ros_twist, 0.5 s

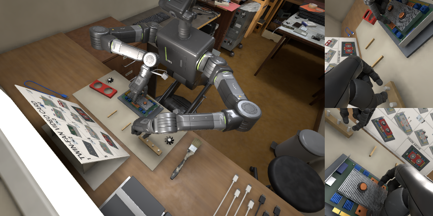R 418 9 850, -1 1 -100, 100 1 -1, 35, tips 15 12 124, 15 80 125, 6 45 63, -10 42 56, -22 42 51. L 559 169 852, 21 0 -98, 0 100 0, 6, tips 15 -32 125, 16 -61 125, 7 -43 74, -10 -40 66, -22 -39 60. Base. Camera 786 416 1531, -48 -33 -81, -66 75 9

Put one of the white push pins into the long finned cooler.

right_twist: {linear: {x: 0.000, y: 0.000, z: 0.029}, angular: {x: 0.00, y: 0.00, z: 0.00}}
right_gripper: {position: 0.044}
right_thumb: {thumb_x: 0.000, thumb_y: -0.013, thumb_z: 0.000}
right_index: {index_x: 0.000, index_y: 0.014, index_z: 0.000}
right_middle: {middle_x: 0.000, middle_y: -0.004, middle_z: 0.014}
right_ring: {ring_x: 0.001, ring_y: -0.001, ring_z: 0.007}
right_little: {little_x: -0.001, little_y: 0.000, little_z: 0.005}
left_twist: {linear: {x: 0.000, y: 0.000, z: -0.023}, angular: {x: -0.02, y: 0.00, z: 0.00}}
left_gripper: {position: 0.000}
left_thumb: {thumb_x: 0.000, thumb_y: -0.018, thumb_z: 0.000}
left_index: {index_x: 0.004, index_y: 0.016, index_z: 0.000}
left_middle: {middle_x: 0.000, middle_y: 0.000, middle_z: 0.000}
left_ring: {ring_x: 0.000, ring_y: 0.000, ring_z: 0.000}
left_little: {little_x: 0.000, little_y: 0.000, little_z: 0.000}
cmd_vel: {linear: {x: 0.000, y: 0.000}, angular: {z: 0.000}}
